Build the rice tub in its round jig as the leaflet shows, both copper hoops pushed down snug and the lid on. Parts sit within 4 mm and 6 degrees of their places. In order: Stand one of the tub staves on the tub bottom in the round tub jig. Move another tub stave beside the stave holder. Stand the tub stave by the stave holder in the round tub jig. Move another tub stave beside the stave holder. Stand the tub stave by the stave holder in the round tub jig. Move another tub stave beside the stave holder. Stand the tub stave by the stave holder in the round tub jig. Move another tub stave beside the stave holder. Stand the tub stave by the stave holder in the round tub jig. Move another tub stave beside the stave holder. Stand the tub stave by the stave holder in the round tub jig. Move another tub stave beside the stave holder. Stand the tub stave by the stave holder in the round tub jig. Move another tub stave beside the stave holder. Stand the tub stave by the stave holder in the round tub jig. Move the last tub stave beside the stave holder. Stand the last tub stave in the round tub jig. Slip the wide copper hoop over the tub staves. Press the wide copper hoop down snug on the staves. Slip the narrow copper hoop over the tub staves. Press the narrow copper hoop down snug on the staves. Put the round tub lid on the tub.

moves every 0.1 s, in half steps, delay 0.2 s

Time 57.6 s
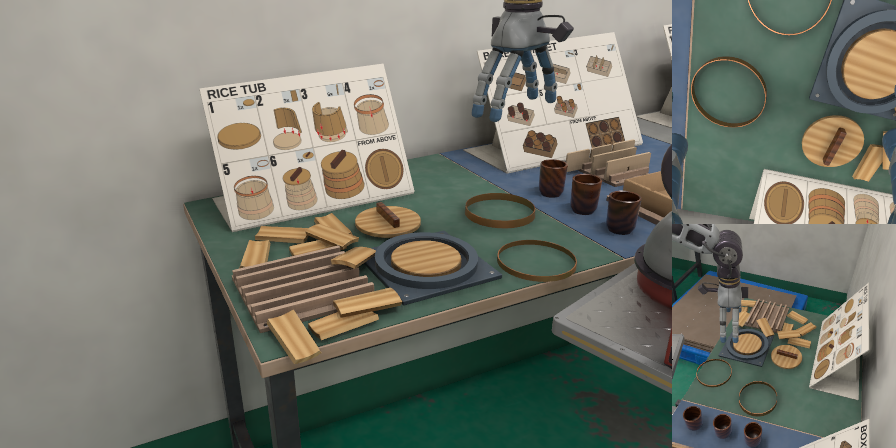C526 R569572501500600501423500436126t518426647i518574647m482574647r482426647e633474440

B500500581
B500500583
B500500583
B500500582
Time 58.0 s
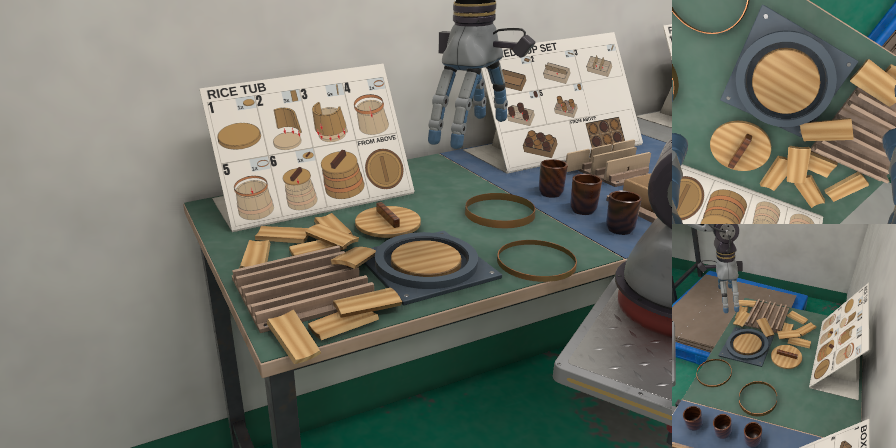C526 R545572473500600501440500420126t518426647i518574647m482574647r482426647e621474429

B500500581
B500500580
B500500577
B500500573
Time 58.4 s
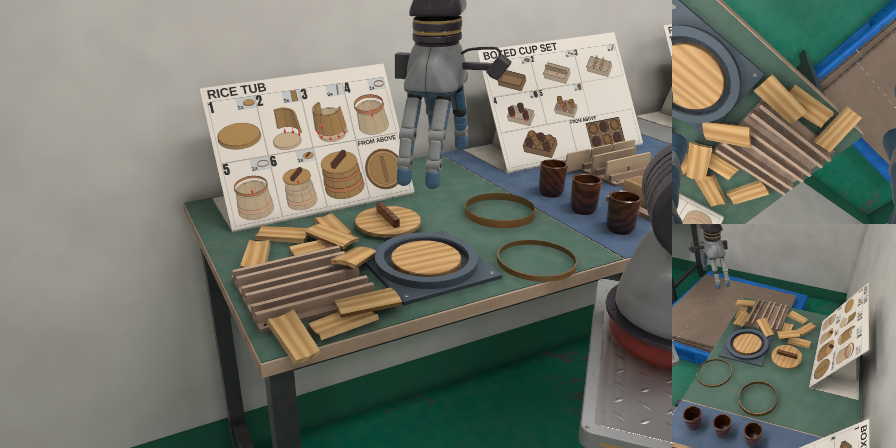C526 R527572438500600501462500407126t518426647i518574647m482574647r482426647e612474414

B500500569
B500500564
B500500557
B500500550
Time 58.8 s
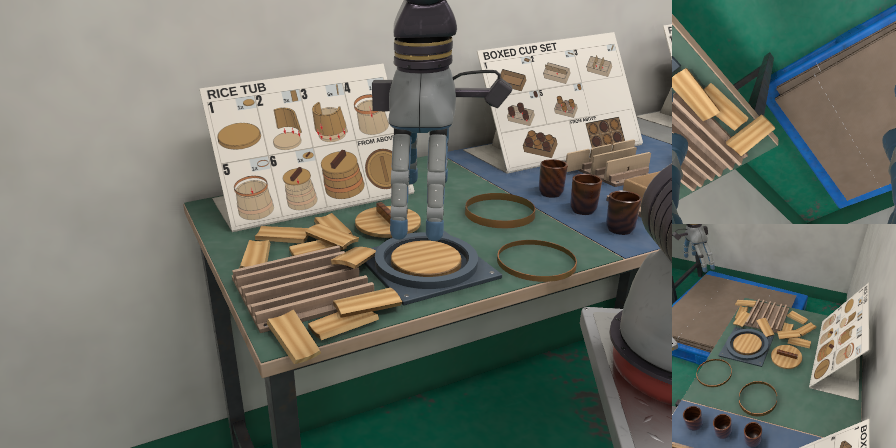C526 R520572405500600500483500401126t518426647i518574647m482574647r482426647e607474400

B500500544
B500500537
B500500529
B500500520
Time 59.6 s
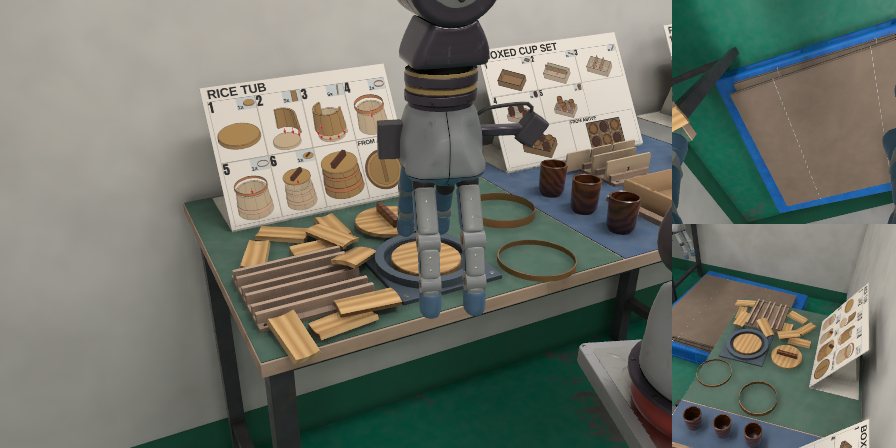C526 R519572374499600500503500400126t518426647i518574647m482574647r482426647e606474385

hold
R486502521500506500500t500502500i500498500m500498500r500502500
R469504544502514499500t500506500i500494500m500494500r500506500
R452512567502524499500t500509500i500491500m500491500r500509500
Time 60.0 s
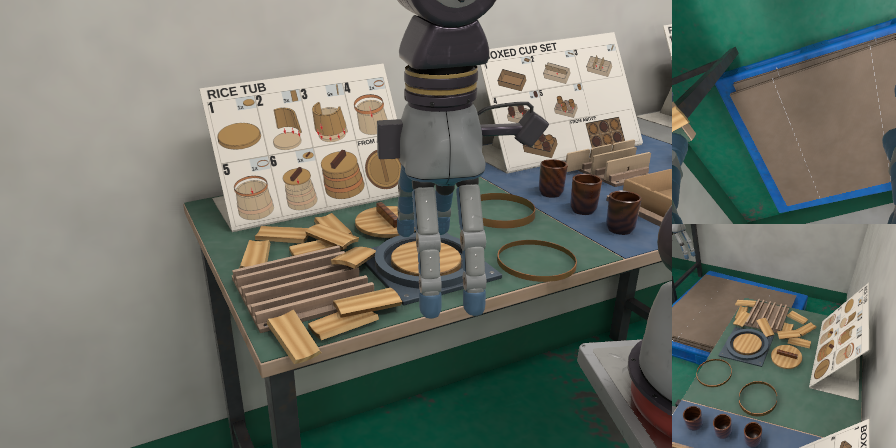C526 R519572374499600500503500400126t518426647i518574647m482574647r482426647e606474385

R441522584504536498500t500510500i500490500m500490500r500510500
R436536591504544498500t500510500i500490500m500490500r500510500
R438548591504546498500t500507500i500489500m500489500r500511500
R440564587505548497500t500506500i500489500m500489500r500511500
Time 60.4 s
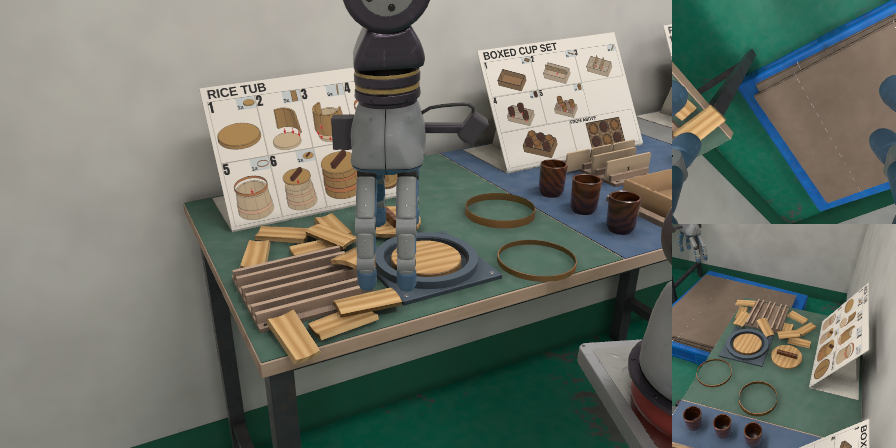C526 R508575390501600501481501402110t518437647i518563647m482563647r482437647e595474384

R445578580505548497500t500505500i500489500m500489500r500511500
R451590570506548499500t500506500i500489500m500489500r500511500
R456598562506548499500t500507500i500489500m500489500r500511500
R462606552506548499500t500508500i500489500m500489500r500511500
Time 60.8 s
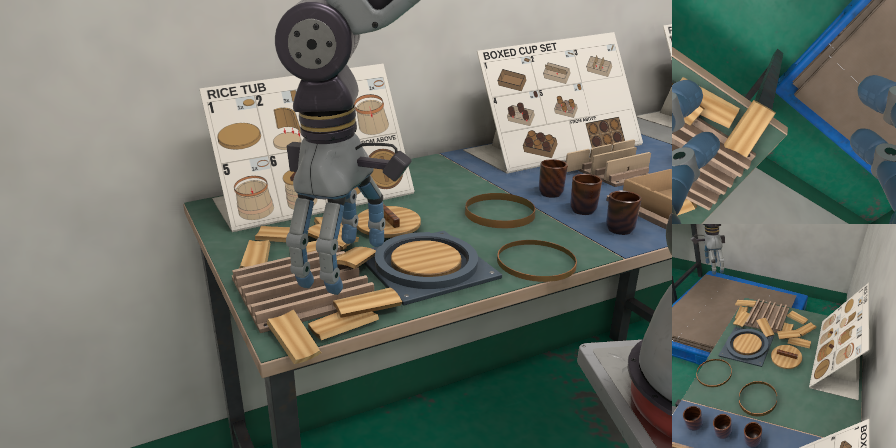C526 R495590408504600502448504415089t518445647i518550647m482550647r482450647e574477389

R467610545504548500500t500508500i500496500m500496500r500504500
R474612537504546500500t500509500i500495500m500495500r500505500
R479610529504542498500t500509500
R485590522504532498500t500500499i500494499m500494499r500506499
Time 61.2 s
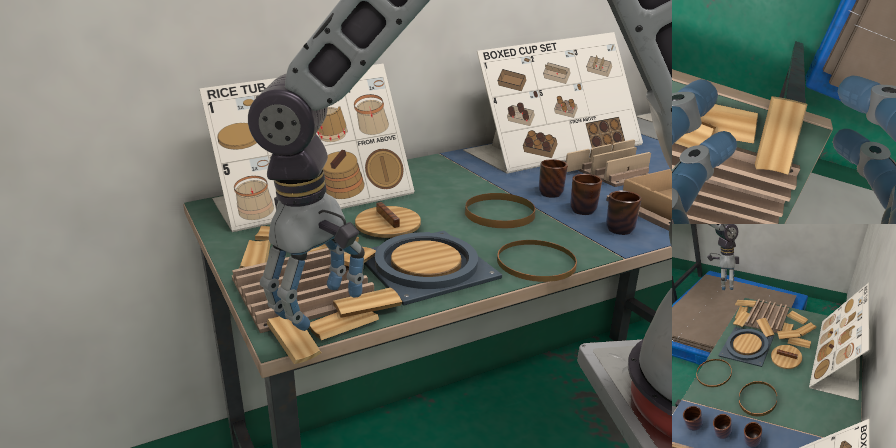C526 R487613419507600503421507439070t518454647i518540647m482540647r482460647e553486397

R490564515503520501500t500512498i500477495m500477495r500523495
R497532506503510501500t500502500i500499500m500499500r500501500
Rt500509499i500493499m500493499r500507499
R499500498t500498501i500511502m500511502r500489502
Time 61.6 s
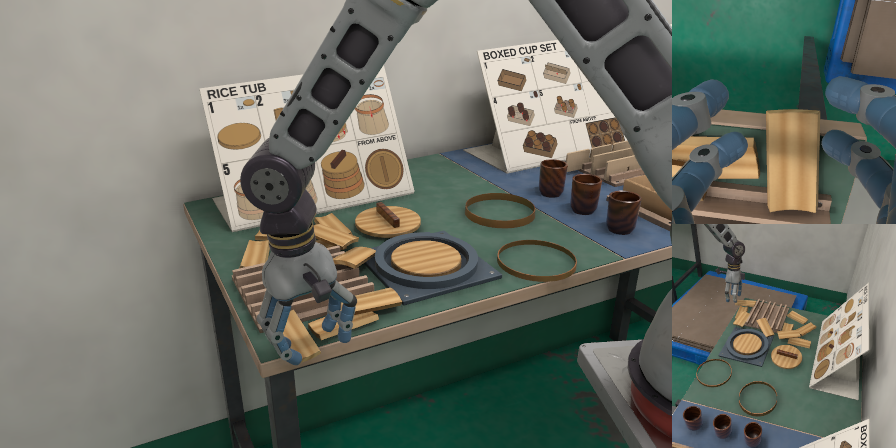C526 R484630423509600504410509456048t518463646i518527645m482527645r482473645e538496403

hold
hold
Rr500496500
hold
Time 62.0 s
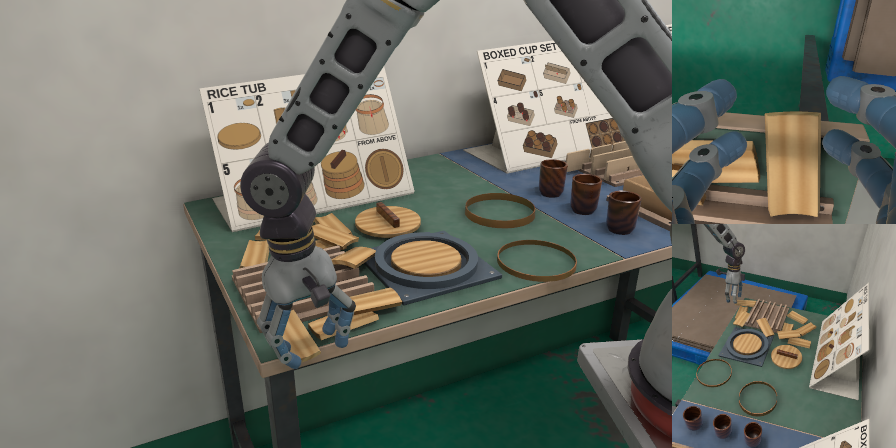C526 R484630423509600504410510457054t518464647i518535647m482535647r482466647e537496403

R500506500499500503500i500501500m500501500
R497512499497500504500
R496518497497500504500
R496520497
R499522498499498503500
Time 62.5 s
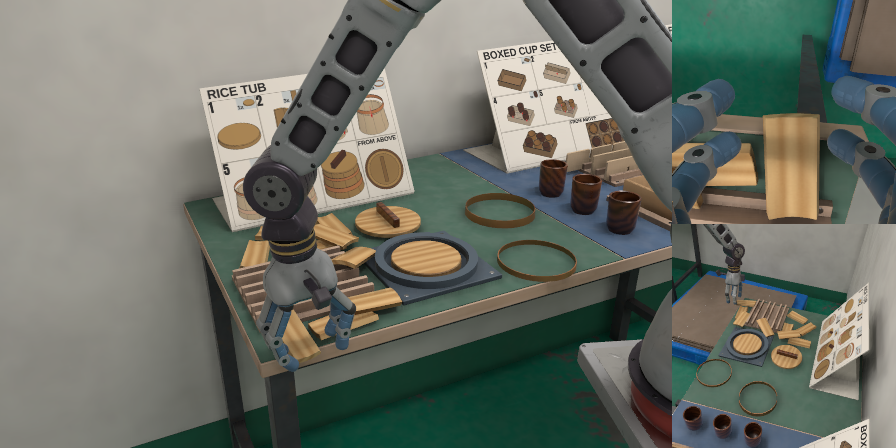C526 R484632423507600503410508457057t518463647i518536647m482536647r482463646e537497403

R500522500
R500518500
R500512500
R500506500
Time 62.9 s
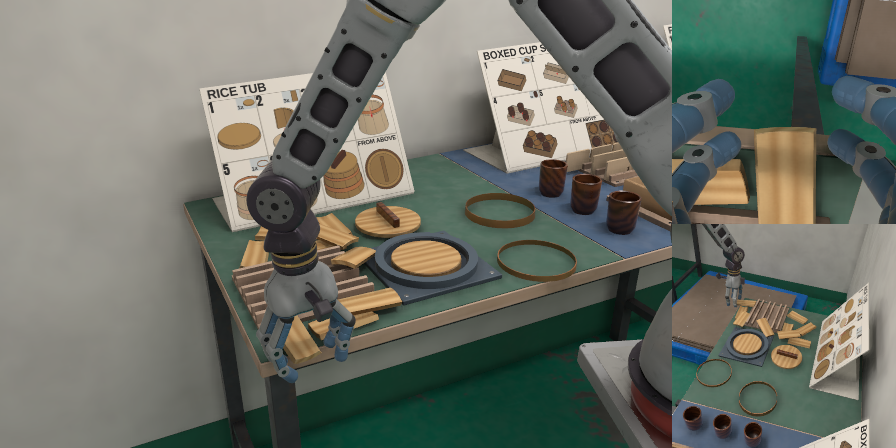C526 R484636423505600503410506456057t518463647i518537647m482537647r482463646e534499404

hold
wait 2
Rt500496500i500504500m500488500r500513500
hold
Rt500496500i500504500r500511500
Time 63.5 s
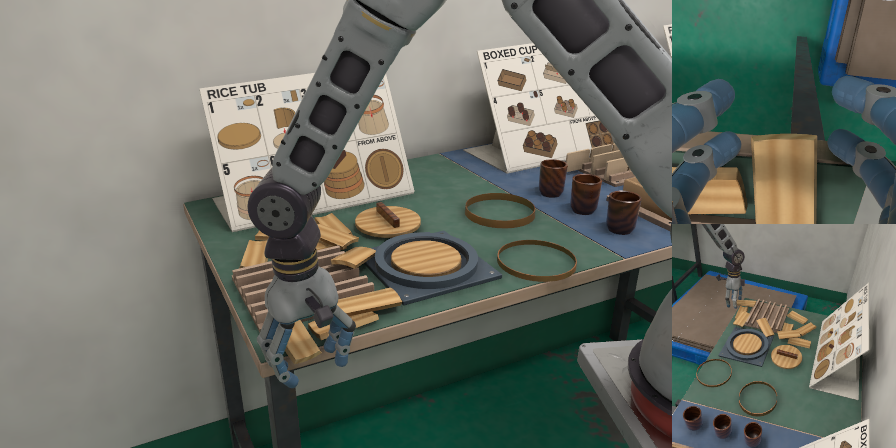C526 R484638423505600503410506456057t518463647i518537647m482537647r482463646e533500404

Rm500495500r500505500
Rm500492499r500508499
Rm500488498r500511498
Rm500485497r500514497
Rm500482496r500517496
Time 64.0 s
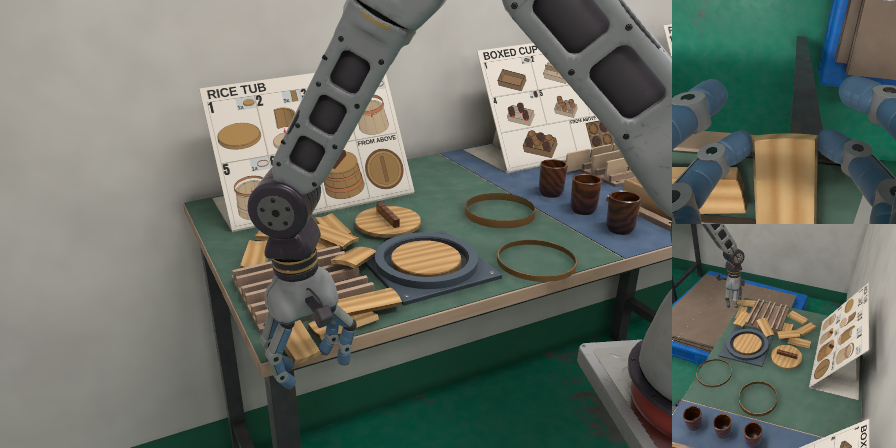C526 R484638423505600503410506456065t518459647i518541647m482528647r482472647e533500404

Rm500481495r500518496
Rr500519495
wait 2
R501500497
R502500495
R504498491
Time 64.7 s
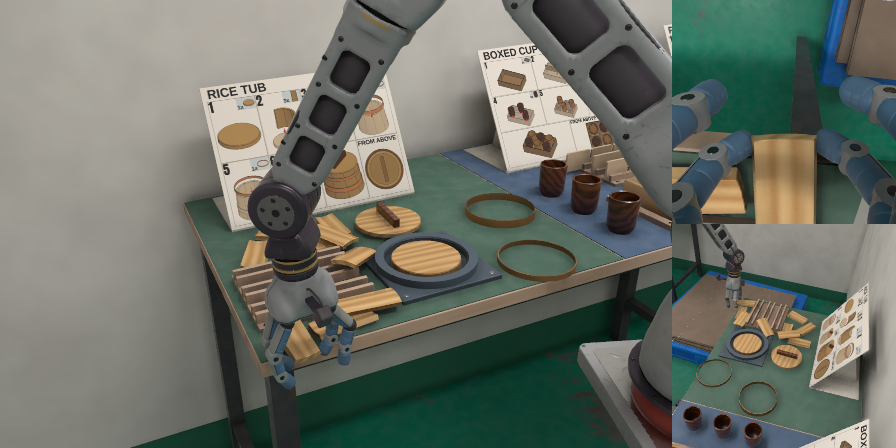C526 R484638423505600503410506456065t518459647i518541647m482527647r482472647e533500404

R506498490497500499500
R504498491493500499500
R503498494491500500500
R502496495489500501500
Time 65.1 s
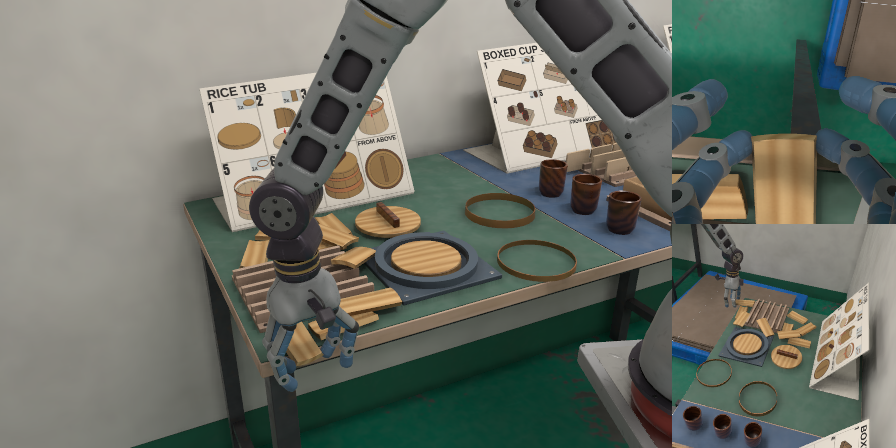C526 R484638421506600501410506456065t518459647i518541647m482527647r482472647e534499404

R503496496487500500500
R501498497489498501500
R501498497492498502500
R499498498496500500500
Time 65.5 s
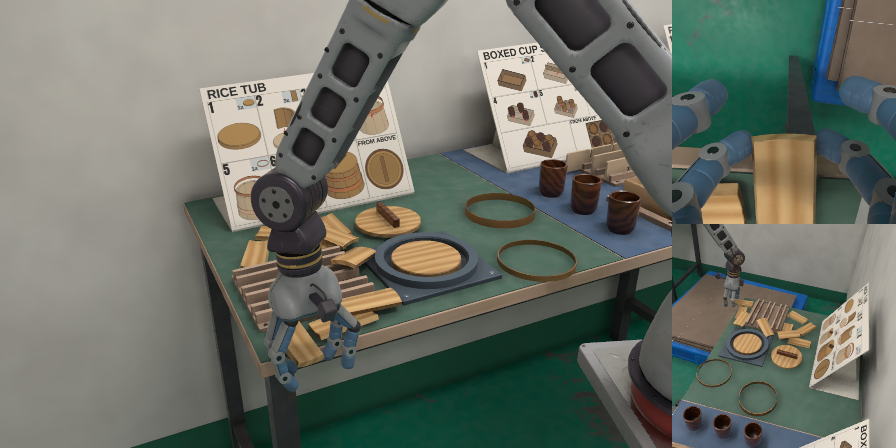C526 R485637420505600493410502456066t518459647i518541647m482527647r482472647e535499406

hold
hold
hold
Rt500482500i500516500m500517501r500482501
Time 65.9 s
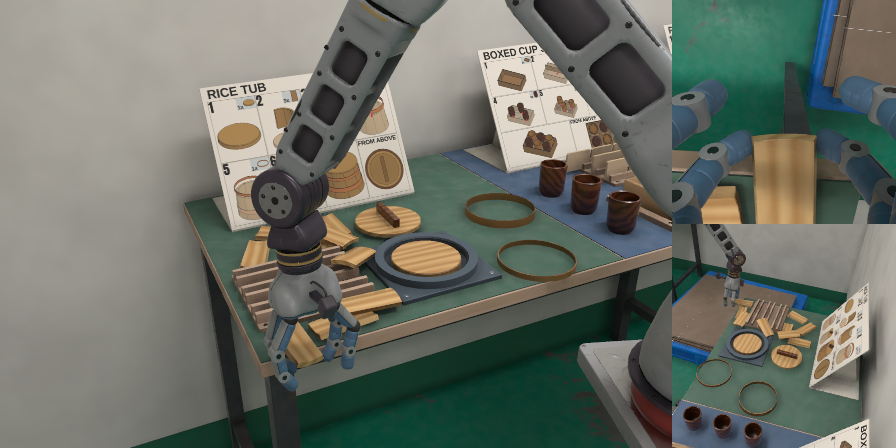C526 R485637419505599490411500455066t518459647i518541647m482527647r482472647e535499406

Rm500520501r500480501
Rt500483499i500515499m500520501r500480501
Ri500510499m500521499r500479499
Ri500506500m500520498r500481498
Rt500499500m500514498r500487498
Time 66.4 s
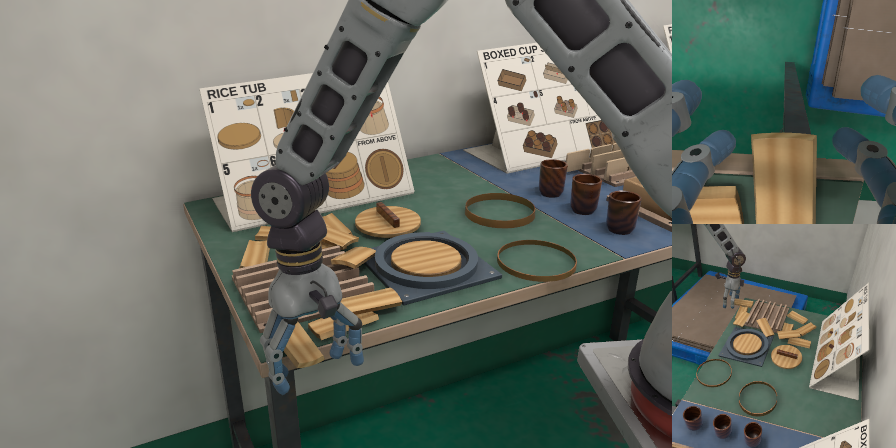C526 R485637419505599490411500455097t518442647i518555647m482543649r482456649e535499406

hold
Rr500499499
hold
hold
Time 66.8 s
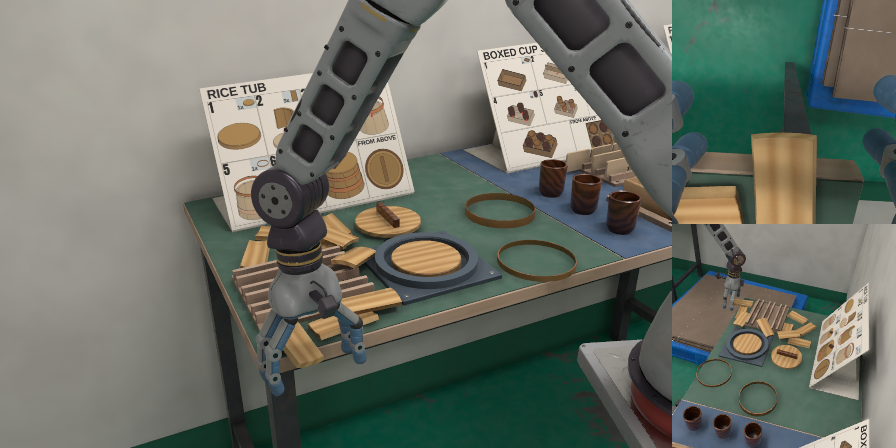C526 R485637419505599490411500455106t518439646i518561647m482561647r482439647e535499406

hold
R502492499
R504482498
R508478498506496499500
R513480495514488497500
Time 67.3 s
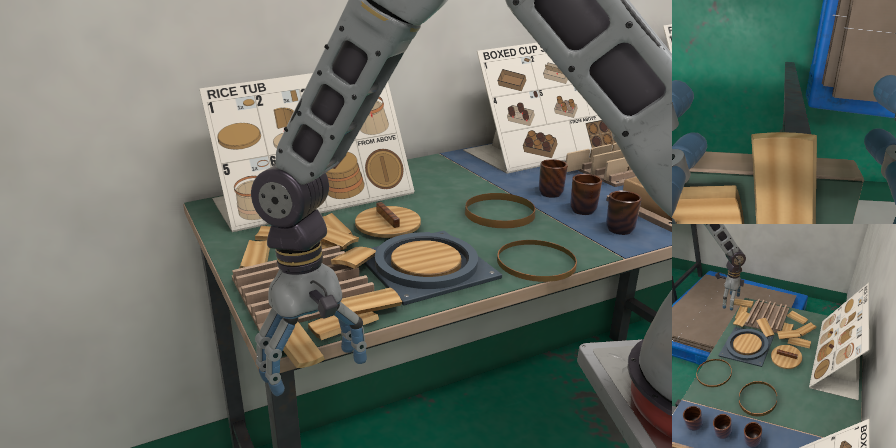C526 R485636419505599490411500455106t518439646i518561647m482561647r482439647e535499406

R516490491529478491500
R515500490543468486500
R509506491553460485500
R505506493559454484500
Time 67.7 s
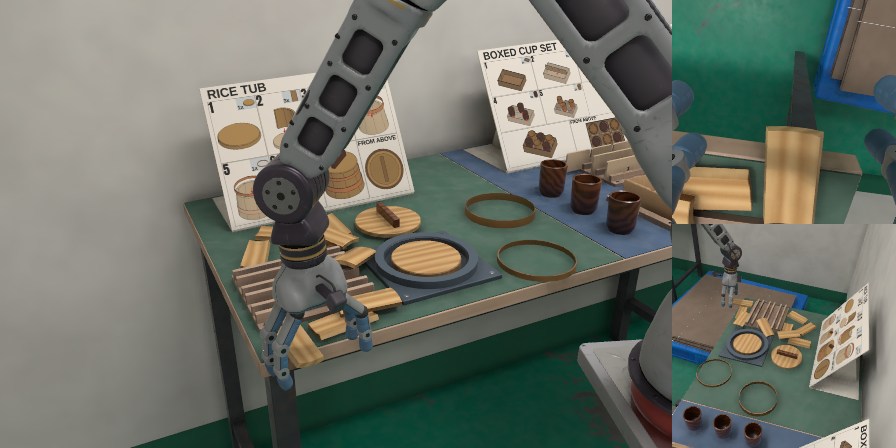C526 R488632419508600502415508448106t518439646i518561647m482561647r482439647e538495401

R502506492561452483500
R503508494564452484500
R503508494564452484500
R503508494564452484500
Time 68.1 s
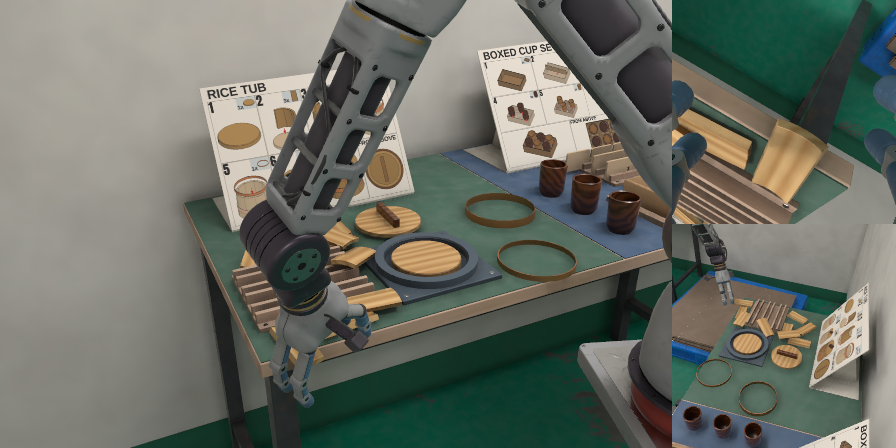C526 R489633418512588545438542434106t518439646i518561647m482561647r482439647e532498387

R504510495564452484500
R504510495562452485500
R504510495562452485500
R505512497561452483500
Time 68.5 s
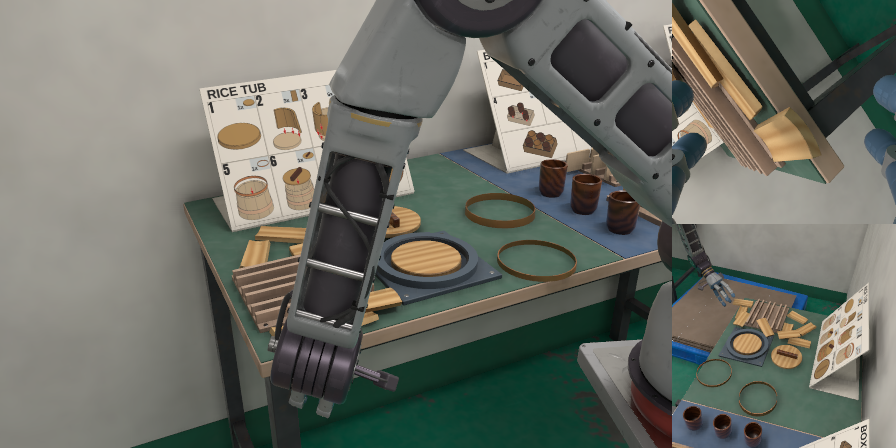C526 R490634418498557582467577445106t518439646i518561647m482561647r482439646e521509371

R506514499559456484500
R507516501554460487500
R507518501542468489500
R508518498527480492500
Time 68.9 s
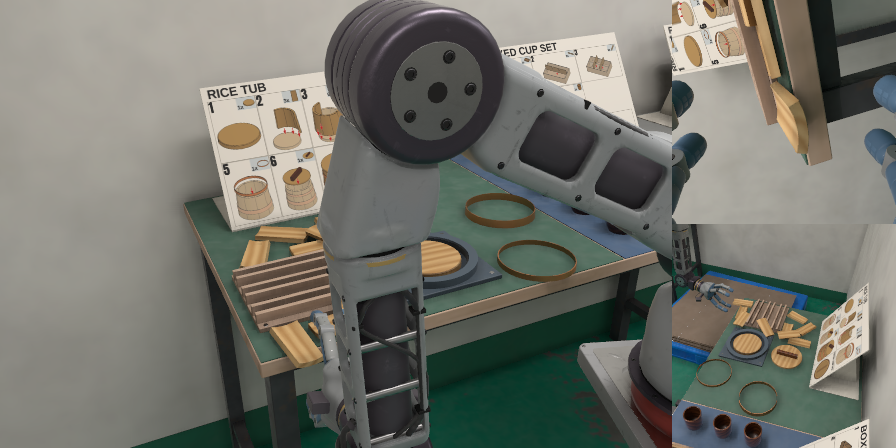C526 R490635418471519594492597478106t518439646i518561647m482561647r482439646e509529359

R504510500514490497500
hold
R501500502
hold
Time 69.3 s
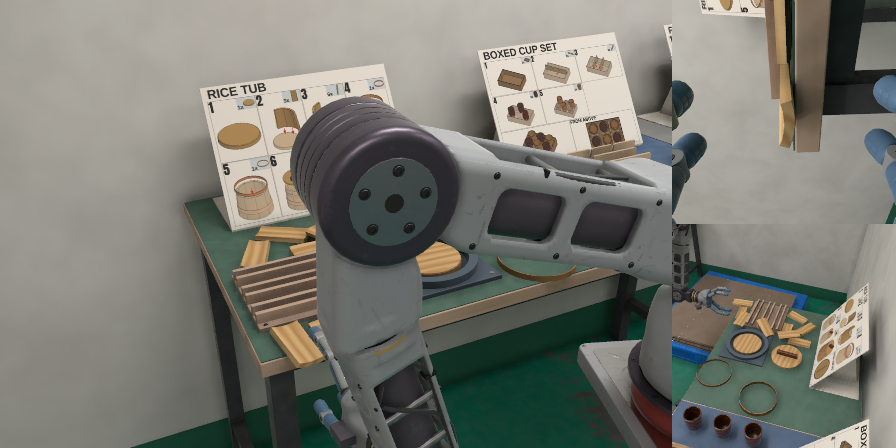C526 R491638417456500590499600499106t518439646i518561647m482561647r482439646e503545357

Rt500503500i500499500m500499500r500502500
R497502506t500506500i500495500m500495500r500506500
R493502513t500509500i500492500m500492500r500509500
R491502521498500501500t500510500i500489500m500489500r500511500
R491502525t500508500i500489500m500489500r500511500
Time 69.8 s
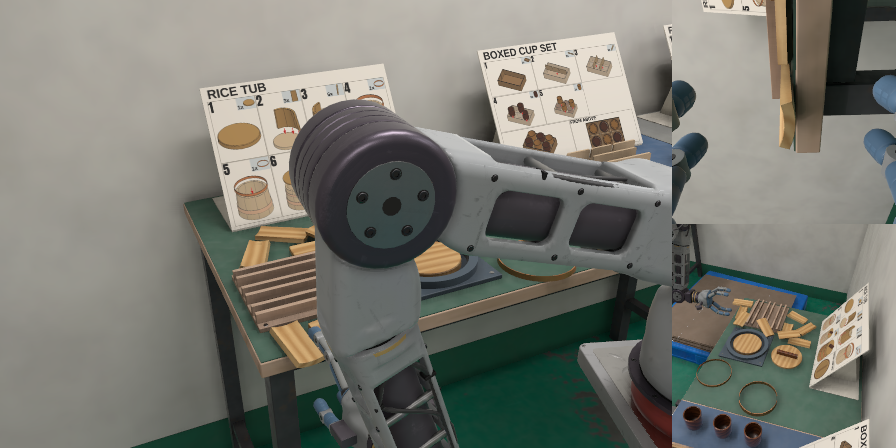C526 R490638418456500590499600500102t518441646i518560647m482560647r482441646e503545357

R488502525t500506500i500488500m500488500r500511500
R489502522501500502500t500504500i500488500m500488500r500511500
R492502518t500505500i500495500m500495500r500505500
R496502514t500506500i500495500m500495500r500505500
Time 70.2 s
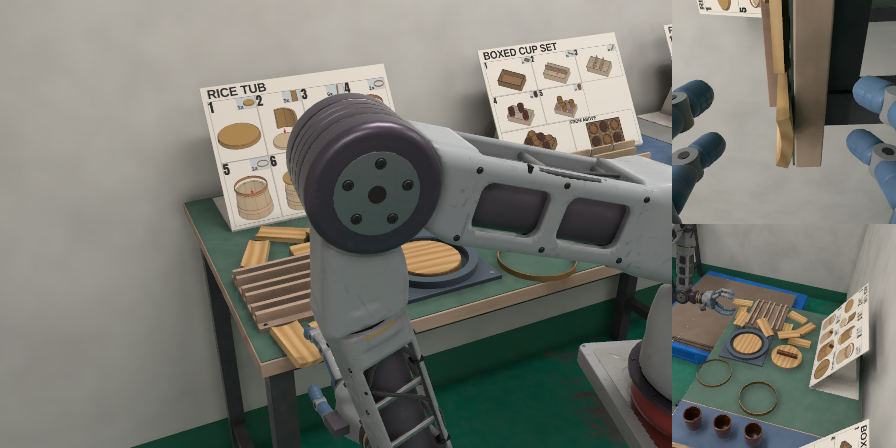C526 R488639423456500590499600499079t518452646i518547647m482547647r482454646e501545363

R497500506t500508500i500497500m500497500
Ri500484498m500484498r500516498
Rt500501500i500499500m500499500r500501500
Rt500501500i500501500m500501500
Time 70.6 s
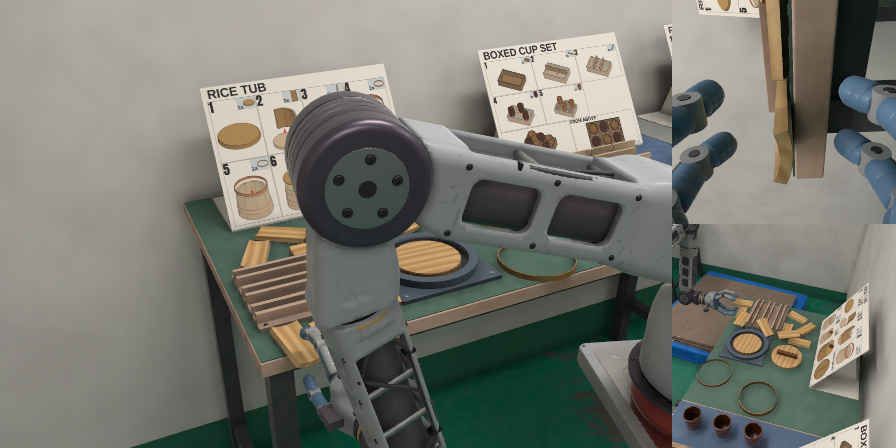C526 R487639426456500590498600499065t518459646i518540647m482540647r482461646e500546367

Rt500499500i500507501m500492501r500509501
Rm500488501
Rm500487500r500513500
Rm500486499r500513499
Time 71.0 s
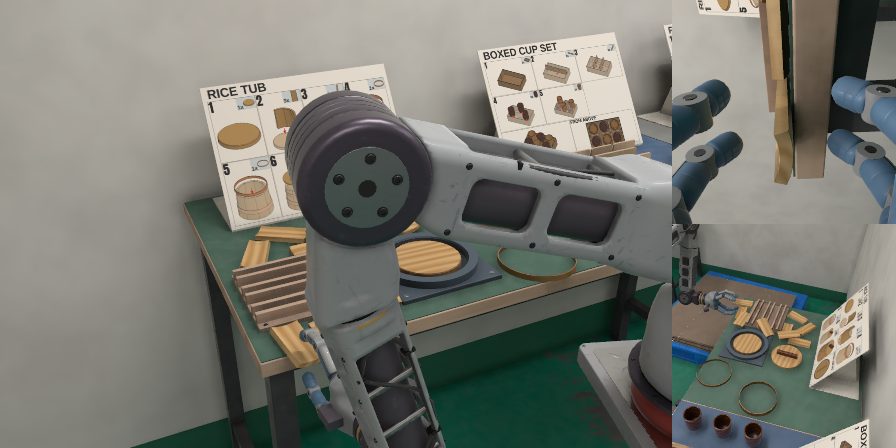C526 R487639426456500590498600499060t518461646i518537647m482535647r482465647e500546367

Rm500486498r500513498
Rm500486498r500513498
Rm500486497r500513497
Rm500489497r500511498
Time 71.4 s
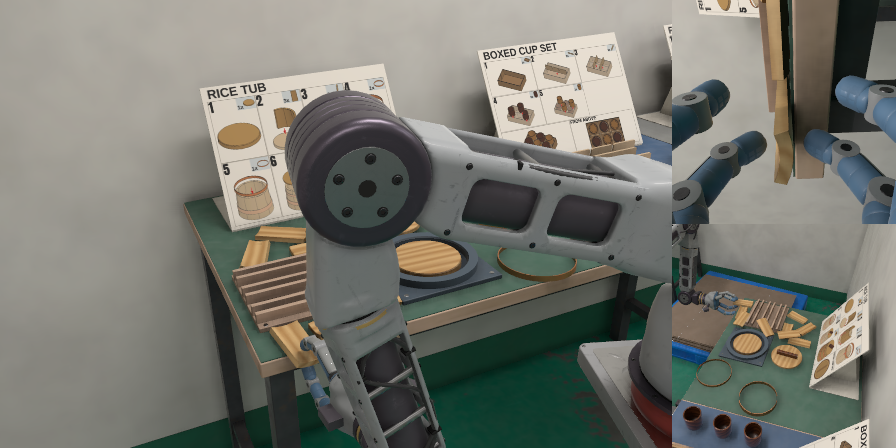C526 R487639426456500590498600499062t518461646i518539647m482518646r482483646e500546367

Rm500486496r500513497
Rm500486495r500514496
hold
Rm500486494
hold
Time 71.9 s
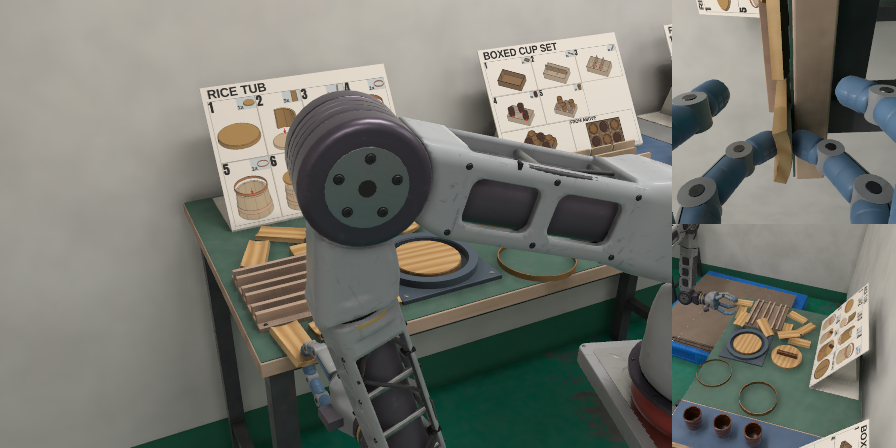C526 R487639426456500590498600499062t518461647i518539647m482511646r482490647e500546367

R500498500
R502488499
R502474499
R504452503498504501500
R506434511497512504500
R510424522495528507500
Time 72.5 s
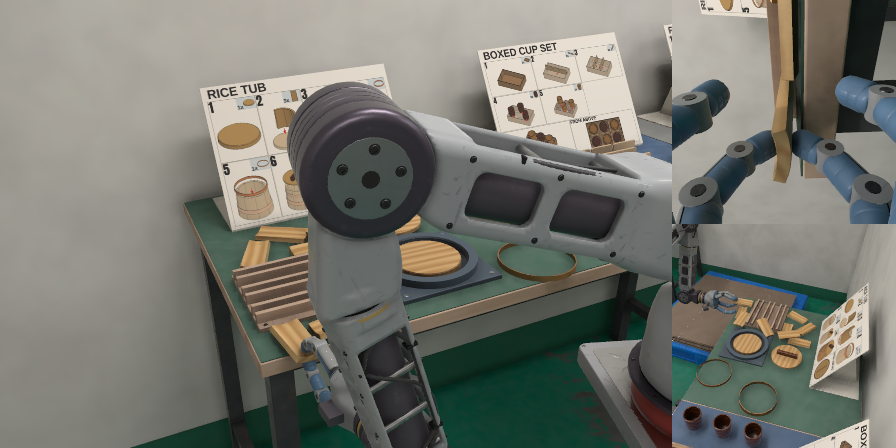C526 R487636426456500590498600499062t518461647i518539647m482510646r482490647e501543367

R514428534491548514500
R515438544486564521500
R516450551484574525500
R519458556482578530500
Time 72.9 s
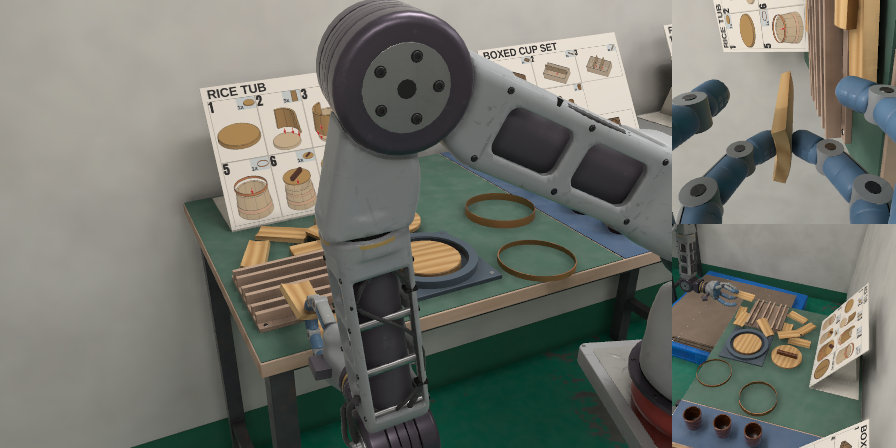C526 R490621430475502597492600496062t518461647i518539647m482510646r482490647e509526370

R521464559481576533500
R523468563481574536500
R524472566481574537500
R525474568482572539500
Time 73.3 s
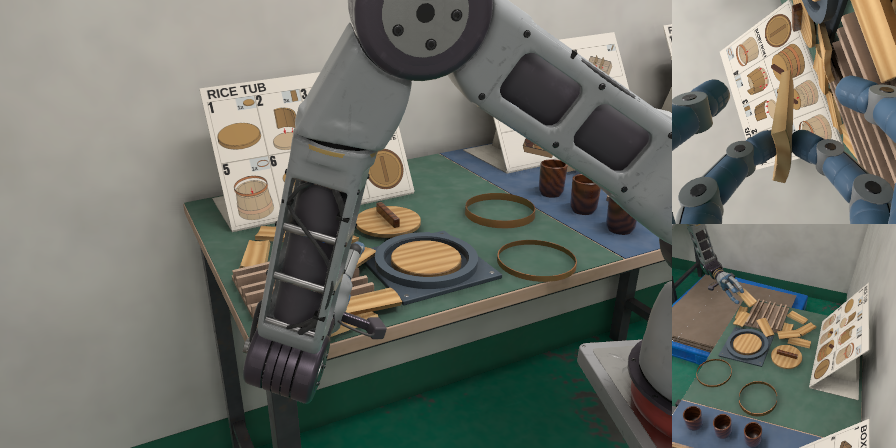C526 R496612442528516595467594494062t518461647i518539647m482510646r482490647e515515383

R526478570484570543500
R529480571486568546500
R532482571488568550500
R534484571490566553500
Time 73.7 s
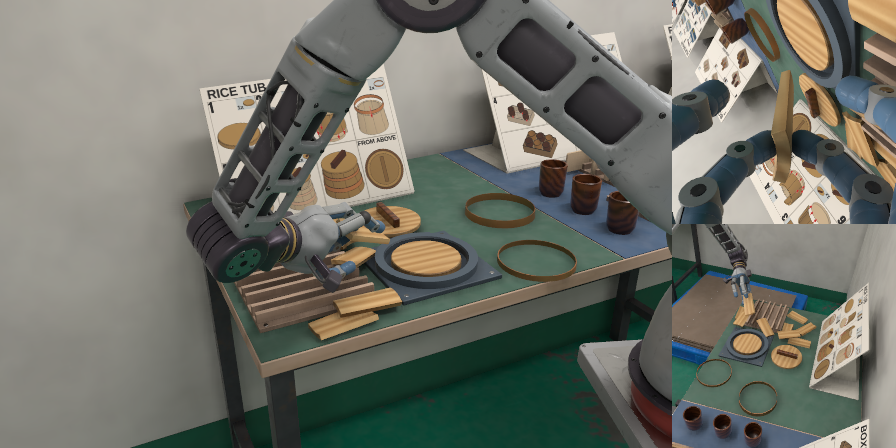C526 R502607456564542564440580507062t518461647i518539647m482510646r482490647e522510402

R534486571493564554500
R534486571497562554500
R535490570500562555500
R537492569504560557500
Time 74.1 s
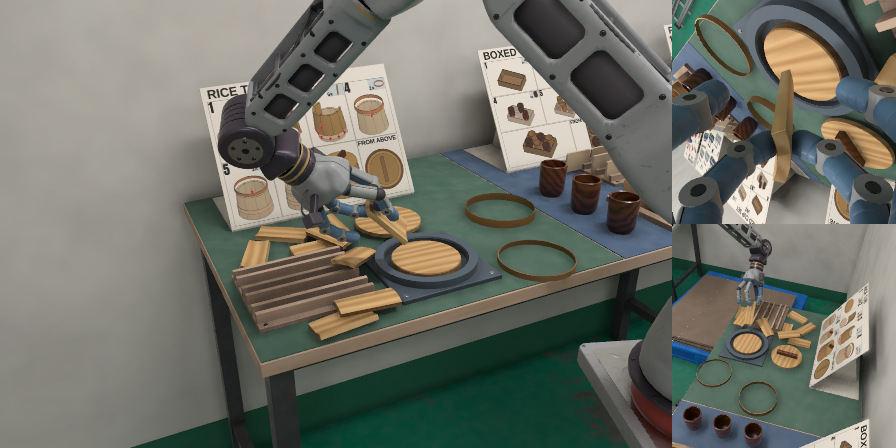C526 R509604470564572527424554537062t518461647i518539647m482510646r482490647e535503418

R537494569506560558500
R539496568509560559500
R538500566513556557500
R536506558515548549500
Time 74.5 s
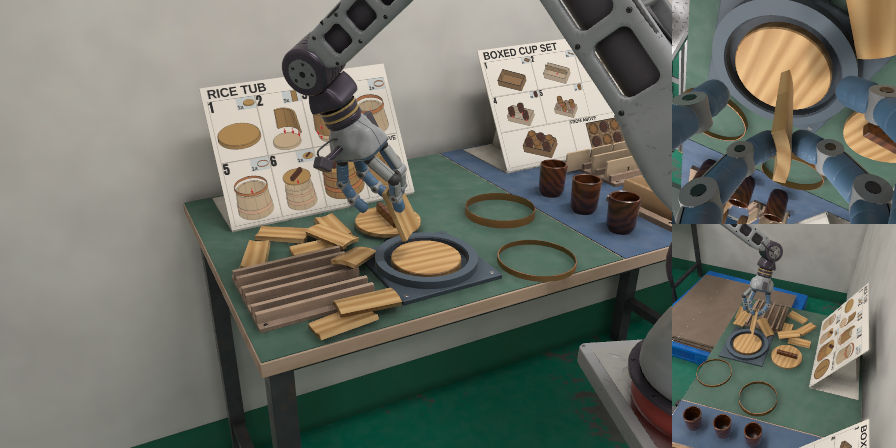C526 R516603485536593504433522571062t518461646i518539647m482510646r482490647e553496427

R530516547511536537500
R521520530507522521500
R510518515503510510500
R503512505502502504500
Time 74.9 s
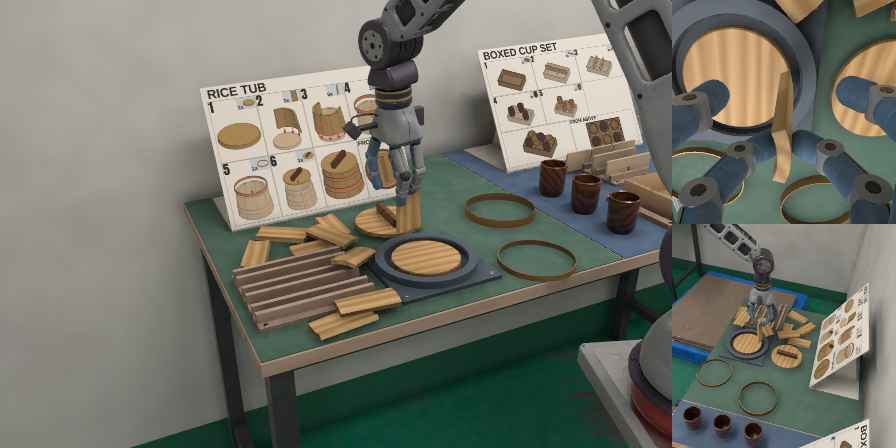C526 R523605498502600506460495592062t518461646i518539647m482510646r482490647e567490430

hold
hold
hold
R500504500497498499500
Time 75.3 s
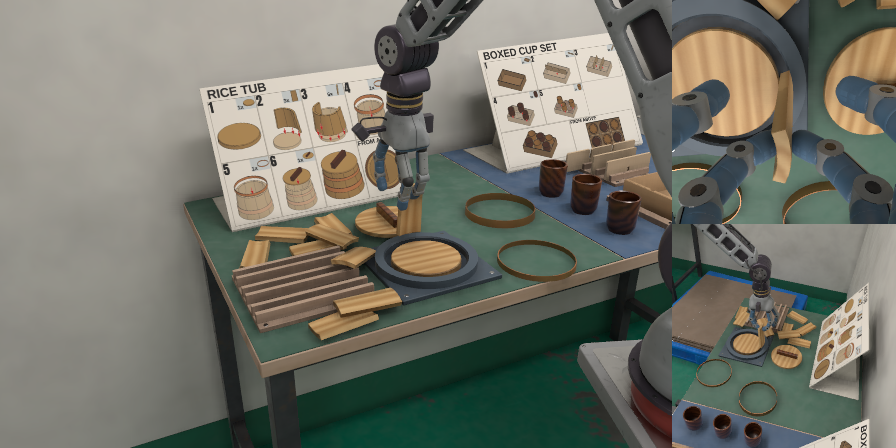C526 R524608500497600508465492593062t518461646i518539647m482510646r482490647e568491431

R498508501496496500500
R499514503495494498500
R501518502495494498500
R500522500
R500520500
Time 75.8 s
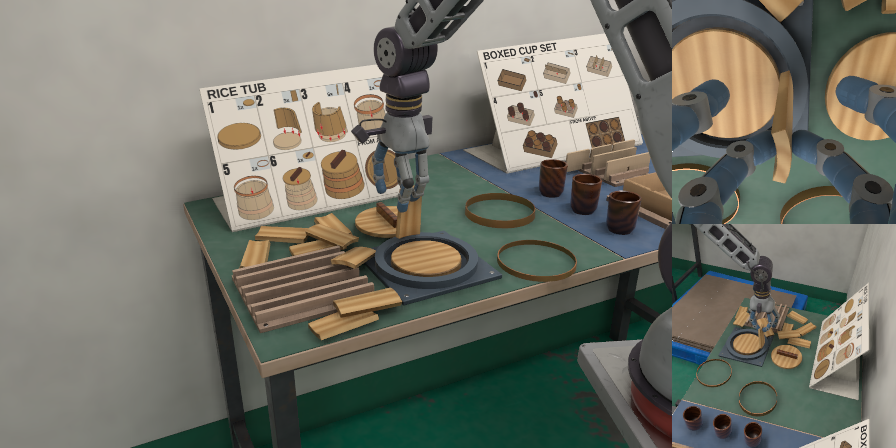C526 R524609500498600505462495592062t518461646i518539647m482510646r482490647e567492433

R500518500
R500514500
R500510500
R500508500
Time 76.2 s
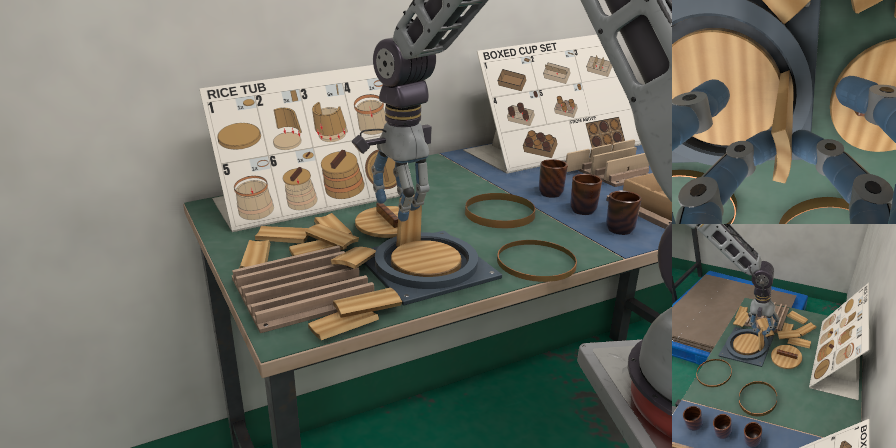C526 R524614500498600503461496592062t518461646i518539647m482510646r482490647e566494435

R500506500
hold
hold
Rm500506500r500497500
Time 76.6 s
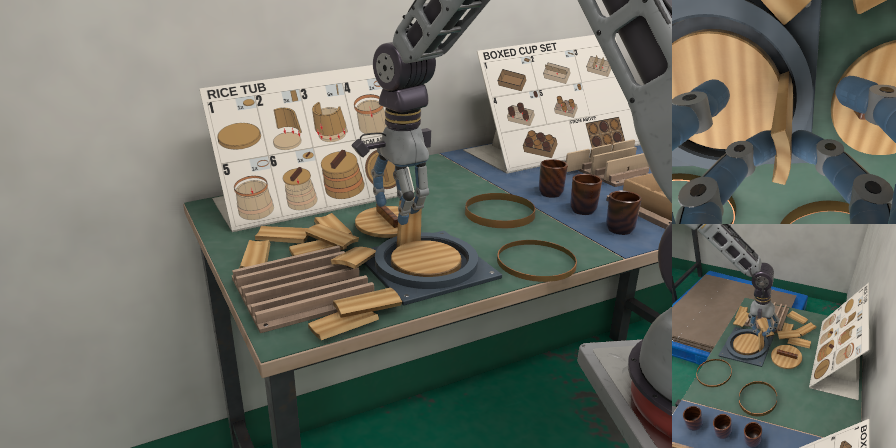C526 R524615500498600504461496592062t518461646i518539647m482510646r482490647e565494436

Rm500509500r500496500
Rm500510500r500495500
hold
Rm500499500r500499500
Rm500496501r500501500
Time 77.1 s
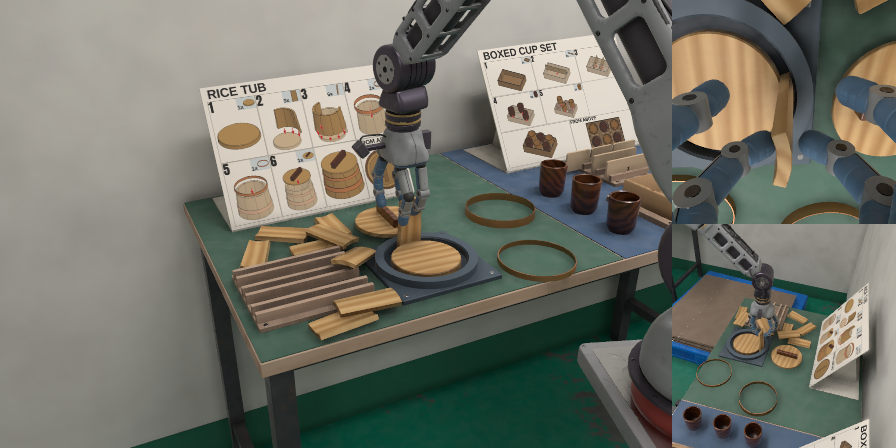C526 R524616500498600503461496592062t518461646i518539647m482518646r482486647e565494436

Rr500502500
Rm500497500
hold
hold
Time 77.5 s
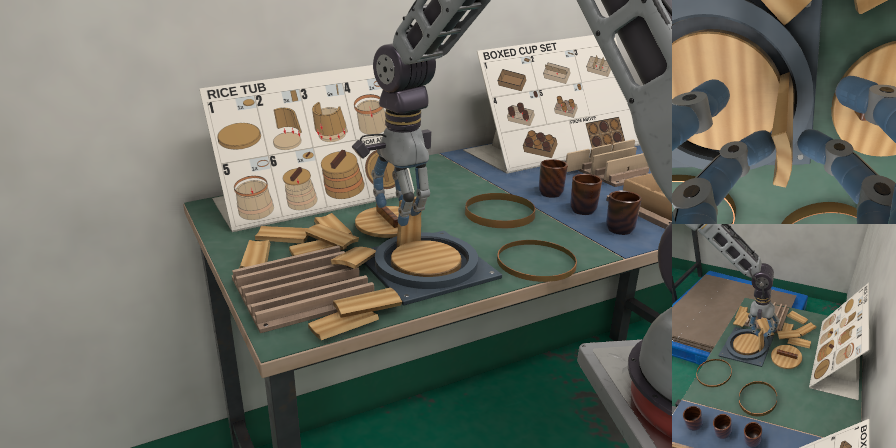C526 R524615500498600503461496592062t518461646i518539647m482516647r482487647e565494436

R500490500t500505500i500496500m500519500r500479500
R498480496498498501500t500502500i500499500m500523500r500475500
R494468485498492501500t500497500i500503500m500524500r500474500
R490460469496484500500t500492500i500508500m500518500r500482499
R483460448490466503500t500489500i500511500m500514500r500486500
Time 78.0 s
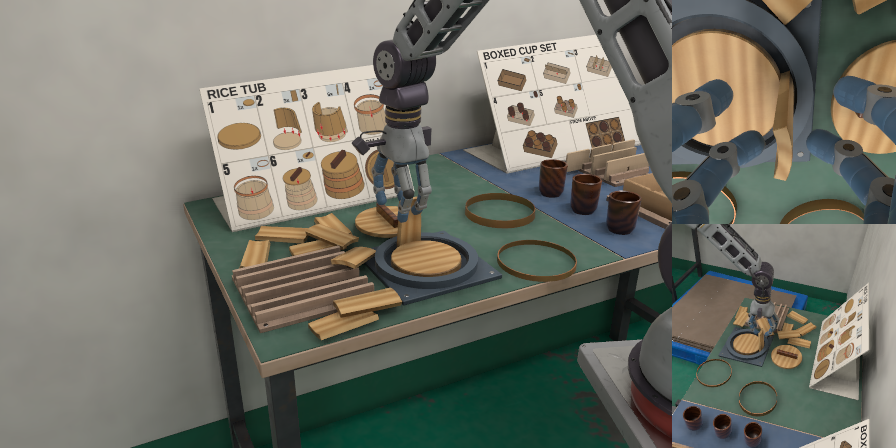C526 R524613500498600503460496592057t518463647i518537647m482527647r482474647e566493435

R476468431485450506500t500489500i500512500m500513500r500487500
R472480419481438508500t500489500i500512500m500512500r500487500
R471494416480432509500t500489500i500512500m500512500r500488500
R470508414479428507500t500489500i500512500m500512500r500488500
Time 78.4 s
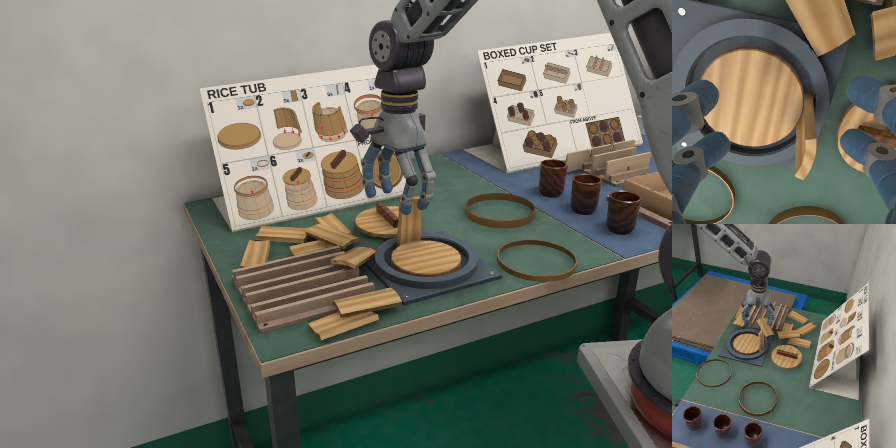C526 R520605489496600496440501580079t518452647i518547647m482547647r482453647e568489428

R470520414477428508500t500489500i500511500m500511500r500489500
R471534420477428508500i500507499
R474544426478430510500
R475556432480434509500t500499500
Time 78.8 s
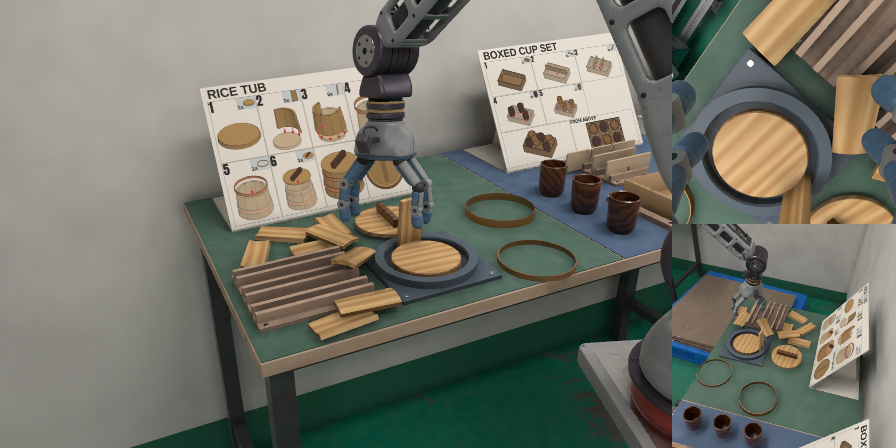C526 R514606470497598479408506538107t518439647i518562647m482561647r482439647e564489425

R479560443483440507500
R484554458487454505500
R492540473490470503500
R497522486495486503500
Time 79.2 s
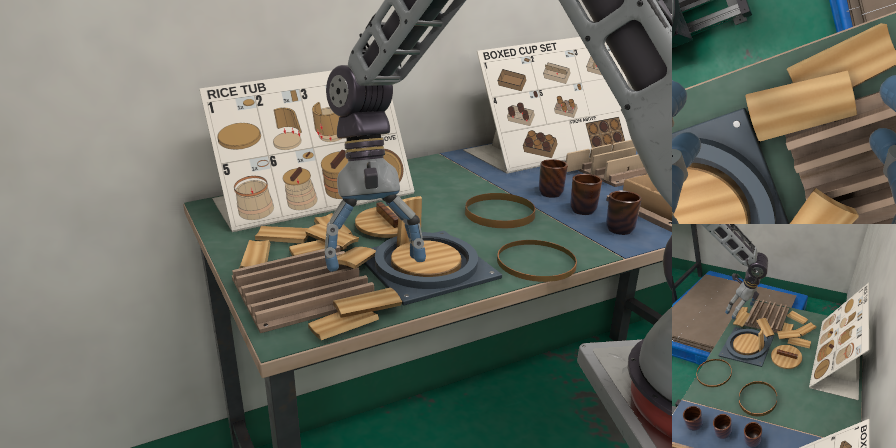C526 R508618455506594465401502488114t518435647i518565646m482565647r482435647e554495428

hold
R500500500
hold
hold
